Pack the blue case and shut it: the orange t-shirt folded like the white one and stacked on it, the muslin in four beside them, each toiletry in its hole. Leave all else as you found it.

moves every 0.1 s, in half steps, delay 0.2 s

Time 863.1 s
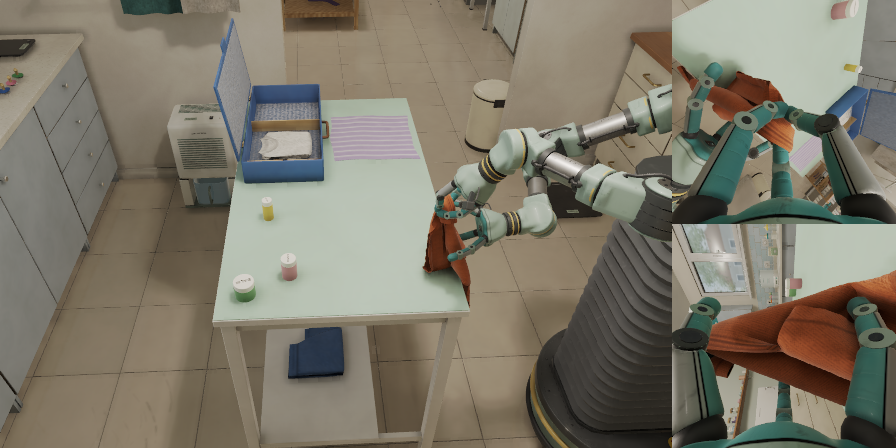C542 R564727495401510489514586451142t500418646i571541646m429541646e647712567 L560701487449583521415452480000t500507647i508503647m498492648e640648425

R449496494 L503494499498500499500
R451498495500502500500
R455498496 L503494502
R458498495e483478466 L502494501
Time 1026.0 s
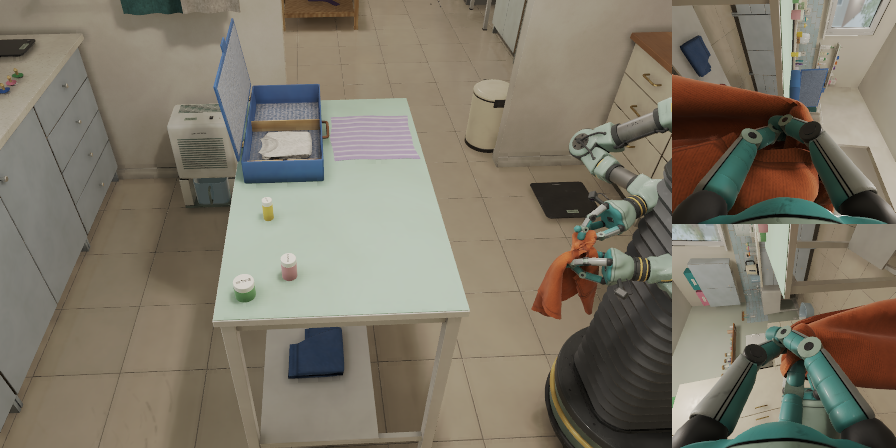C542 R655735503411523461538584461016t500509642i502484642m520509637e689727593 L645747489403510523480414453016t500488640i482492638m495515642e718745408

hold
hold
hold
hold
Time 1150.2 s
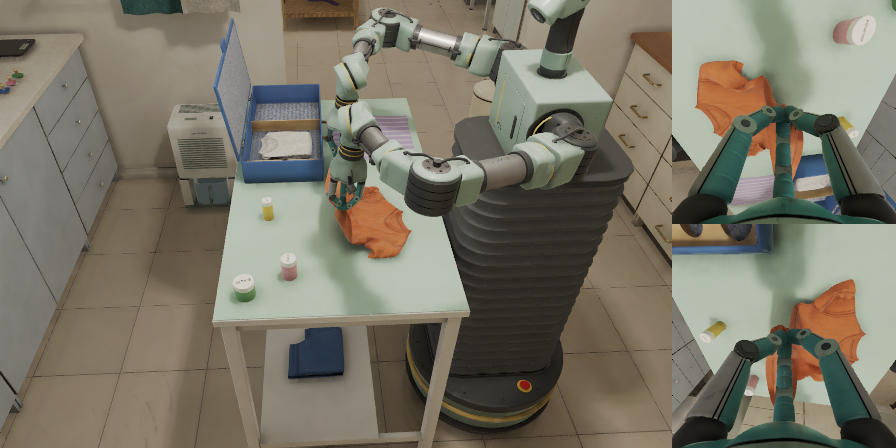C542 R498715563487599499589511455000t500496648i508507649m494504648e533651629 L501715508488599499417489446000t500507647i504497647m491493648e545654448

R469540500501500498500 L471540498501500498500
R471540498501500498500 L471540498499500497500
R472538499 L473540497
R472538499499500497500 L472540499
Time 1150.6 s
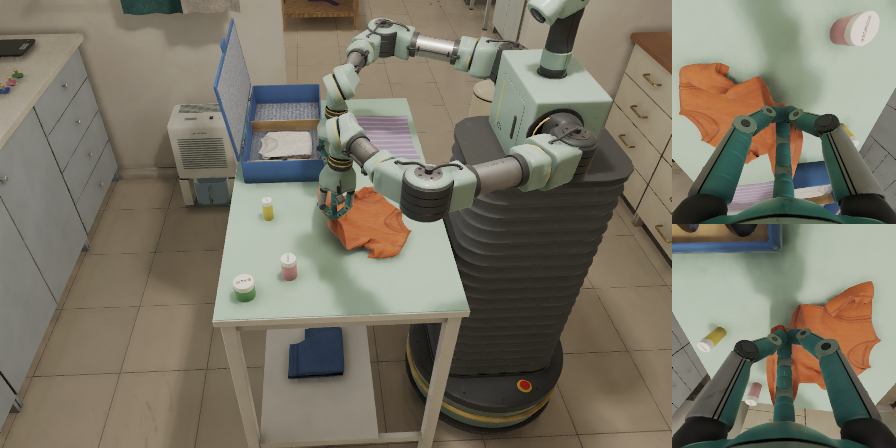C542 R493723563489599499589509455000t500496648i508507649m494504648e531657626 L496722508489599500417491445000t500507647i504497647m491493648e543660451

R474538500 L475538499501500498500
R477538500 L477536500
R478536498 L478534498
R479534499500500500500 L479534499500500500500
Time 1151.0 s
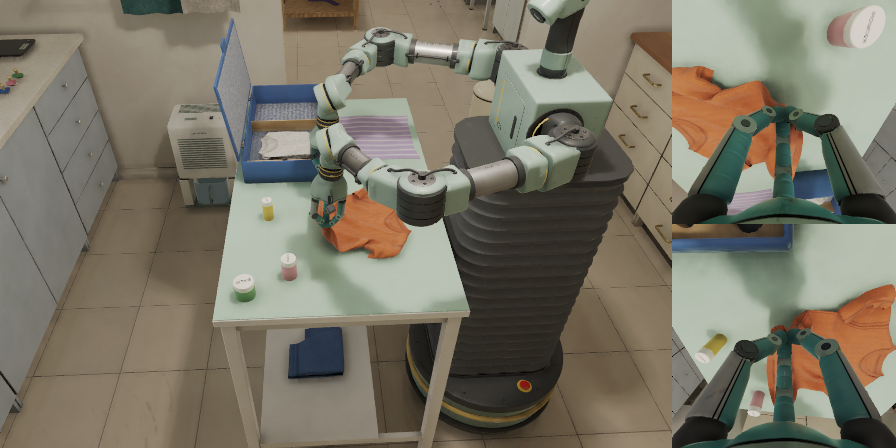C542 R488729563491600499589508455000t500496648i508507649m494504648e530662623 L491729508491600499417492446000t500507647i504497647m491493648e541665454

R479532499501500498500 L479532499
R482530498 L481530500500500500500
R482528498 L484530499501500498500
R484528499 L484528499
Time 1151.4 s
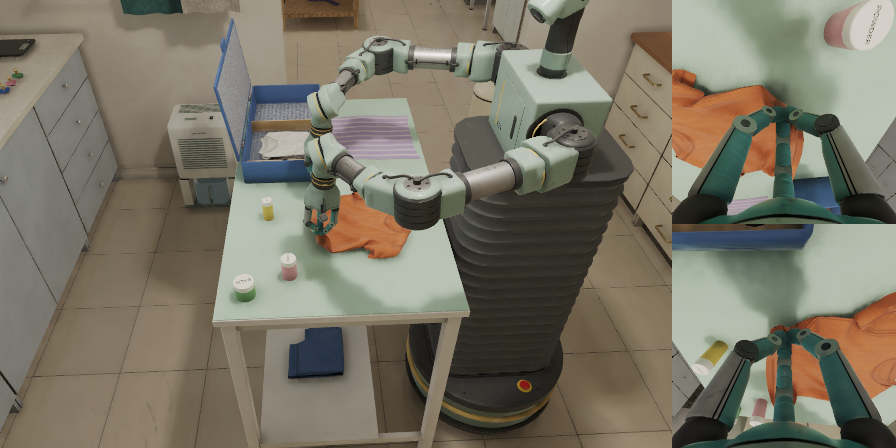C542 R484736563492600499589507455000t500496648i508507649m494504648e530667620 L487735507491600500417493445000t500507647i504497647m491493648e540670456

R486526500500500500500 L485526498
R488524500 L487524499498500499500
R490522501 L488520500
R493512500500500500500
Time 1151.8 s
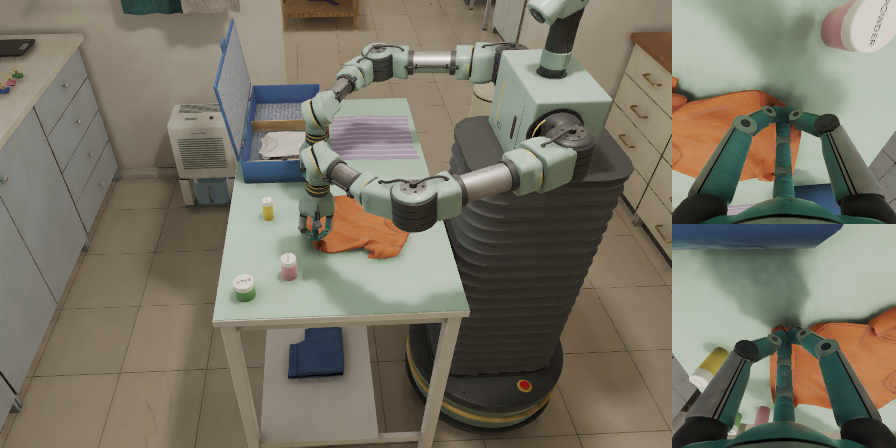C542 R480741562492600500589507455000t500496648i508507649m494504648e529671617 L484741507492600500417494445000t500507647i504497647m491493648e540674459

R497506501 L498506499
hold
L503498499
hold
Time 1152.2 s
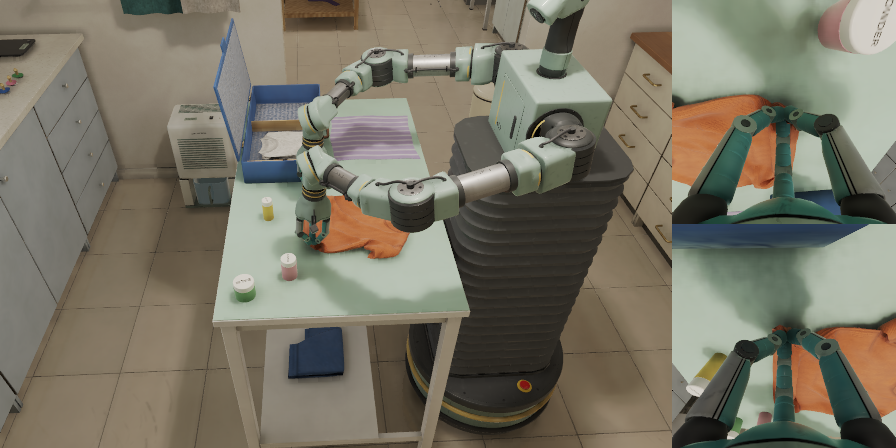C542 R479744563493600500589506455000t500496648i508507649m494504648e529673616 L482744507493600499416494446000t500507647i504497647m491493648e539676461

hold
R497506501499500497500 L496506500501500498500
R490514501500500496500 L489514498500500496500
R485522502501500494500 L485522498501500494500
R485524502500500496500 L485524498
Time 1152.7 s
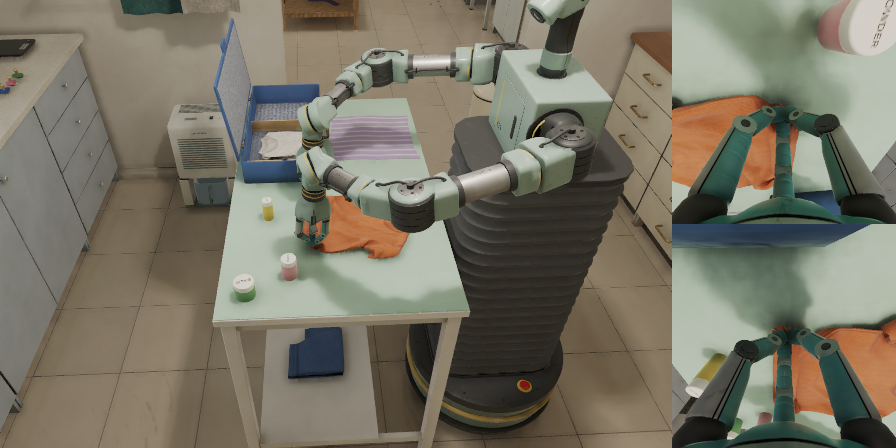C542 R478744562493600500589506455000t500496648i508507649m494504648e529674615 L481744507493600500416494445000t500507647i504497647m491493648e539676461

R489516503 L490518496499500497500
R497508501
R502500501500500500500
L504496500500500500500
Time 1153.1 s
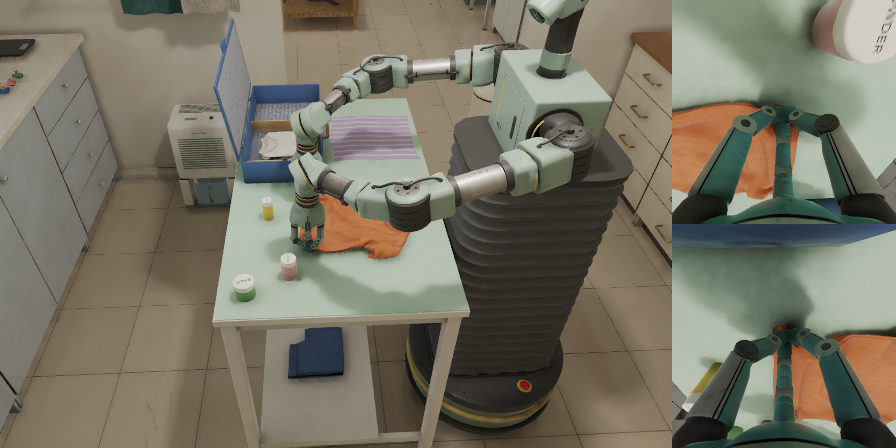C542 R476748563496600500589503455000t500496648i508507649m494504648e529677611 L479748506496600500416497445000t500507647i504497647m491493648e538679465

hold
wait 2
Rt500513492i482488488m516490489 L502498501t500489493i486508490m517511489
Rt500496497i498497494m500499495 Lt500504498i502499497m502503495
Rt500478499i516507498m482510499 Lt500519499i520489499m484493498
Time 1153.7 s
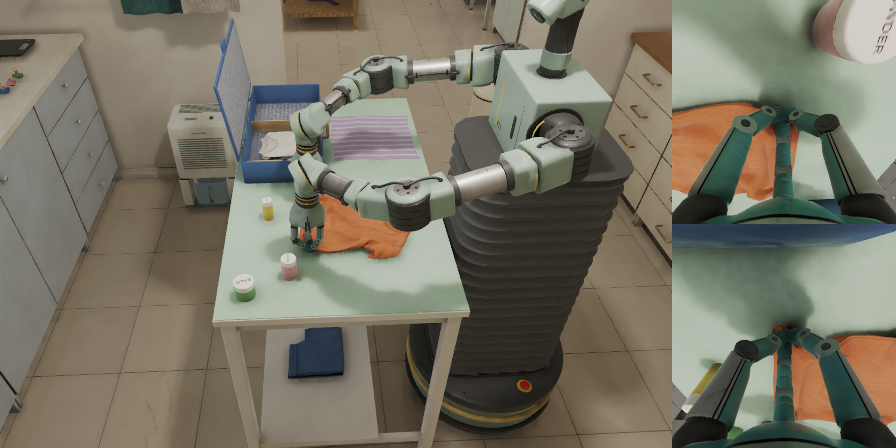C542 R476749563496600500589503455000t500496648i508507649m494504648e529677611 L479748506497600500416497445000t500507647i504497647m491493648e538679466

Rt500472499i522511498m475514499 Lt500523500i526485500m478489499
Rt500474500i522512501m477514501 L503496499t500524501i523486502m479488501
Rt500487499i512507500m487507500 Lt500513500i513493500m489493500
Rt500496500m495503500 Li505497500m496497500
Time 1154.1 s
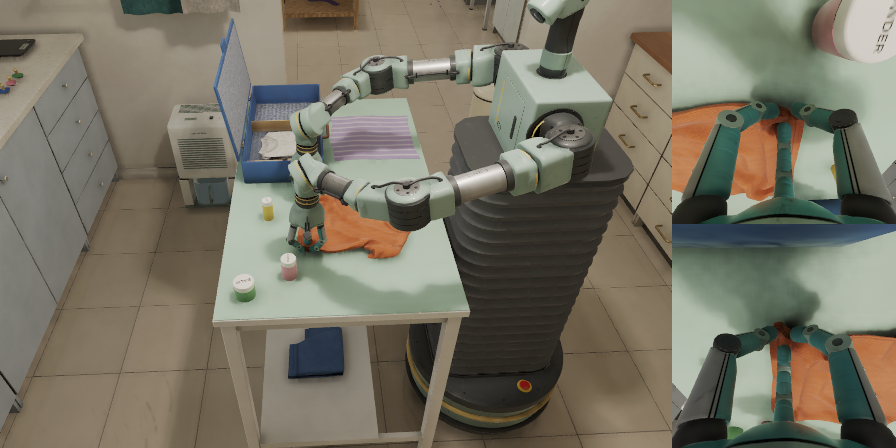C542 R476749563496600500589503455028t500477647i519511646m482511646e529677611 L479749507497600500416497445029t500523646i518489646m480489646e538679466

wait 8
R502496501
hold
L503496499
hold
R503496502 L503494499
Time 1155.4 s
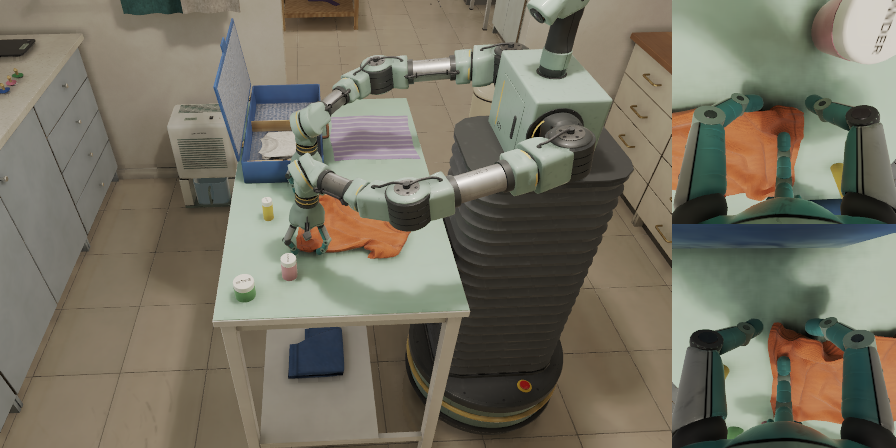C542 R475748563496600500589503455055t500465647i531518646m469518647e529677611 L479749506496600500416497445055t500536646i531482646m469482647e538679466

R503494502
hold
R504488500 L506490499
R506482501 L507480497
R508468503 L509468496
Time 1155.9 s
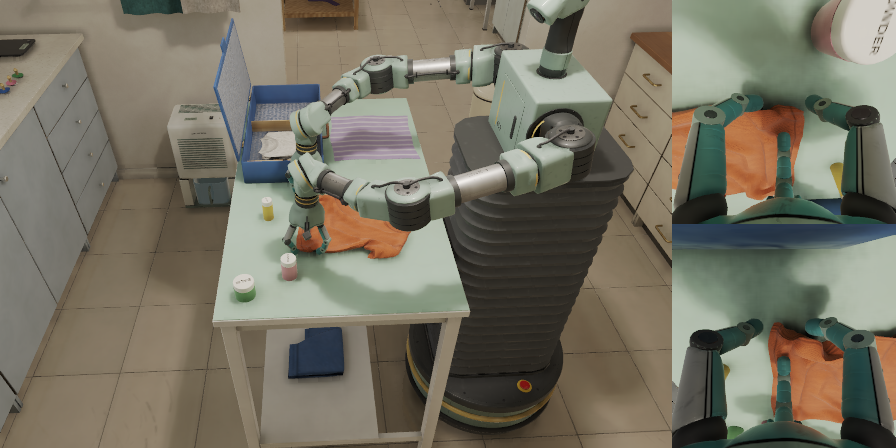C542 R475748563496600500589503455055t500465647i531518646m469518647e529677611 L479748506496600500416497445055t500536646i531482646m469482647e538679466

R512454503 L512454496
R515444502 L517444496
R518438504 L518438494
R520438505 L520438494
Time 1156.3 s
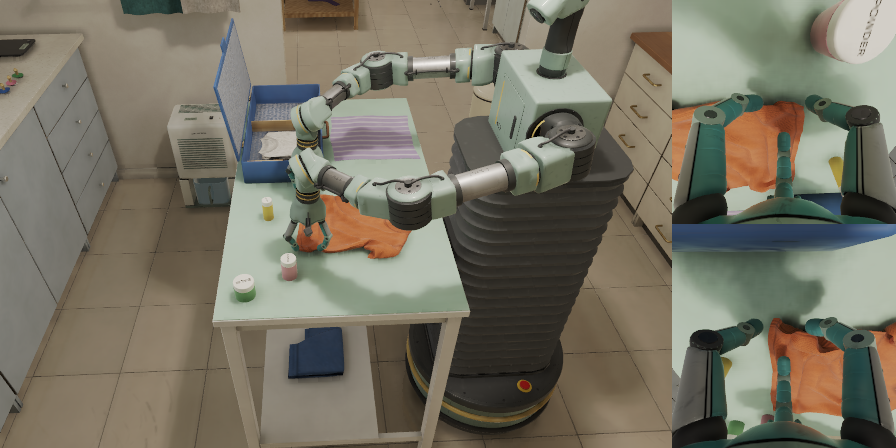C542 R476743563496600500589503455055t500465647i531518646m469518647e529674613 L480743506496600500416497445055t500536646i531482646m469482647e538677464

R522442507 L523444493
R526450507 L529450492
R532456508 L534456491
R541460514 L542458489
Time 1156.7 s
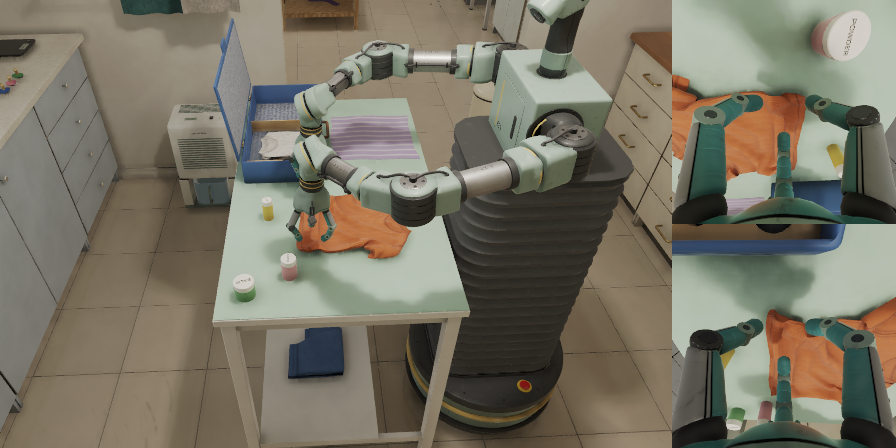C542 R479734564496600500589504455055t500465647i531518646m469518647e529668616 L483734505496600500416497445055t500536646i531482646m469482647e539671460

R548462514 L548462487
R553464517 L555464487
R558466517 L561466486
R561468519 L564468484
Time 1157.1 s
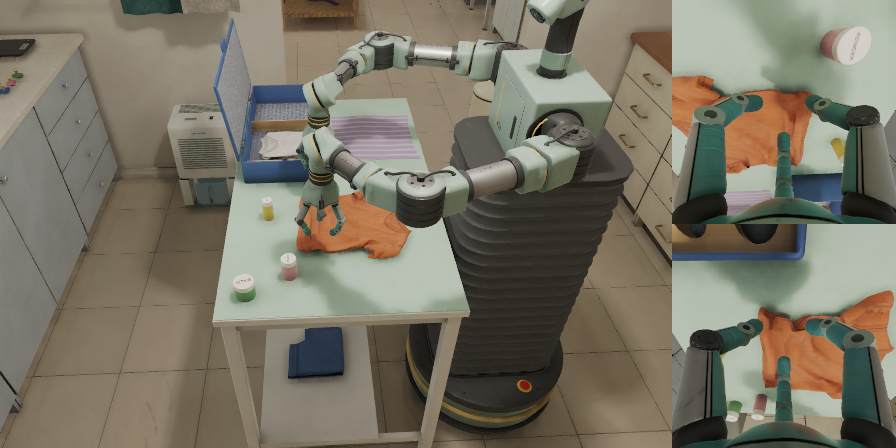C542 R485728566496600500589504455055t500465647i531518646m469518647e530663622 L489728503496600500416497445055t500536646i531482646m469482647e541666454

R564470521 L567470483
R567472521 L567474483
R566476522 L569474484
R564478521 L566478485
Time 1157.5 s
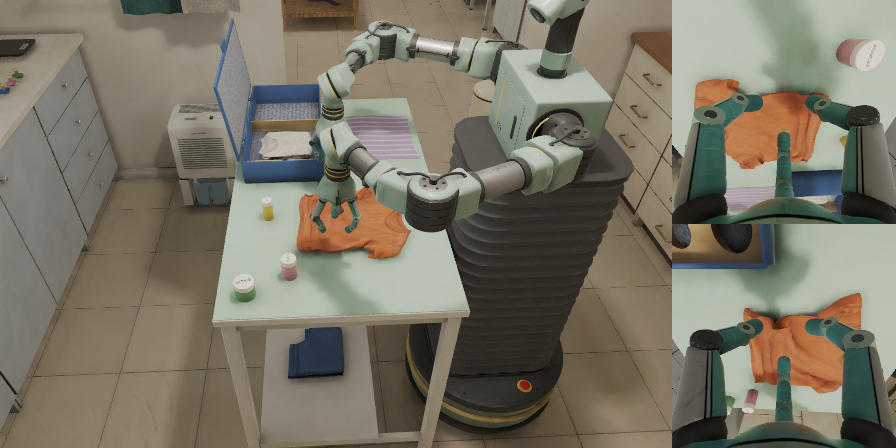C542 R495723569496600500589504455055t500465647i531518646m469518647e532659629 L499723500496600500416496445055t500536646i531482646m469482647e545662446

R563480520 L563478485
R559482518 L561482486
R556484516 L558484487
R552486516 L555486487
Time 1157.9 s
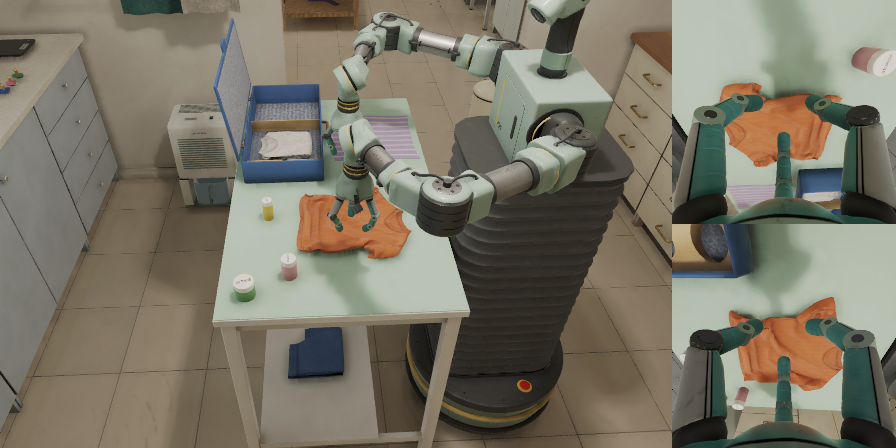C542 R505720572496600500589504455055t500465647i531518646m469518647e535655636 L509720497496600500416496445055t500536646i531482646m469482647e550659439

R547486515 L550488489
R538488512 L539490491
L524492496
hold
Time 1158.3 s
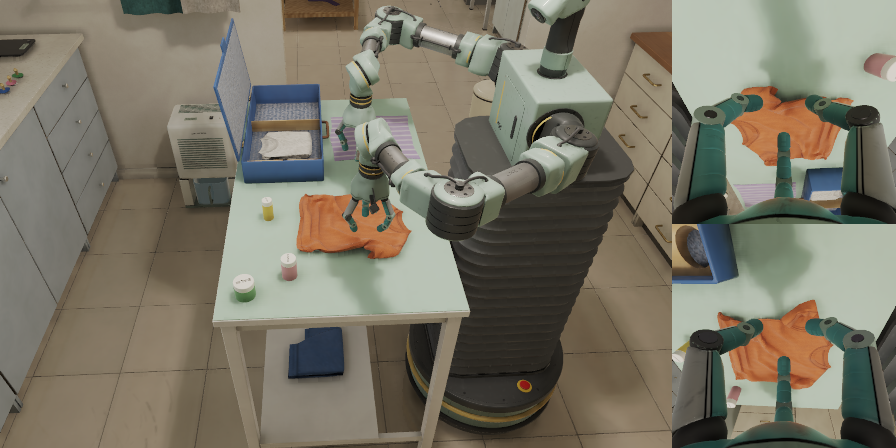C542 R513718574496600500589504455055t500465647i531518646m469518647e538653641 L518718495496600500416497445055t500536646i531482646m469482647e554656434

hold
R502498501
hold
B500500499
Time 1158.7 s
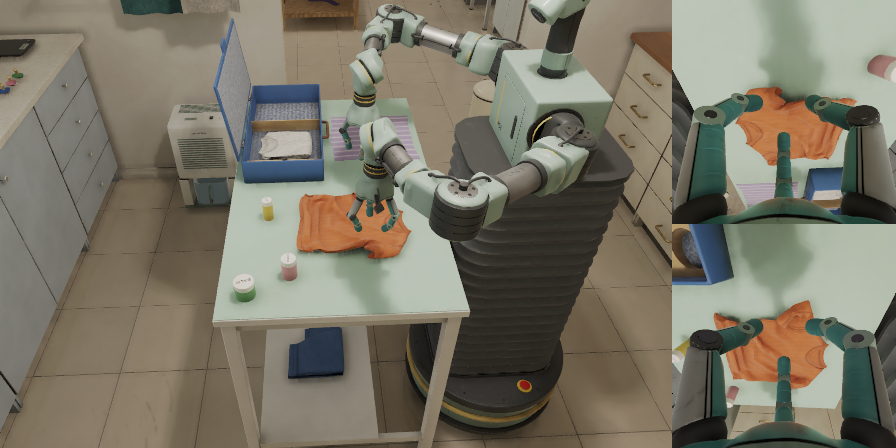C542 R515717575496600500589503455055t500465647i531518646m469518647e538652642 L519717495496600500416497445055t500536646i531482646m469482647e555656433

B499500492
B498499478
B497498461
B496498447
B494498437
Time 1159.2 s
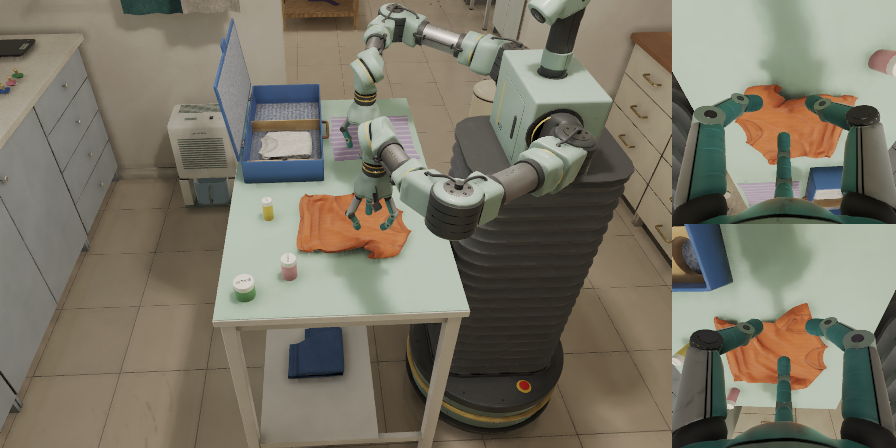C542 R516717578496600500588503453055t500465647i531518646m469518647e542652644 L518717498496600500415497448055t500536646i531482646m469482647e552656435

B493498430
B493497428
B494497429
B494498435
